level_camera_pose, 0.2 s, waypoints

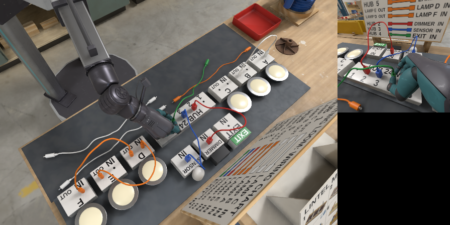R 26 715 365, 46 77 44, 64 6 -77, 0, tips 19 36 104, 19 58 103, 7 34 82, -8 30 74, -18 31 67. Base. Camera 769, 1 87 49, 100 -1 0
R506679341546577544564506423000t500500500i500500500m500500500r500500500l500500500 B500500500

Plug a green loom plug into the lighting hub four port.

R507680341546577544563507423000t501518489i503485490m500499496r500499496l501500497
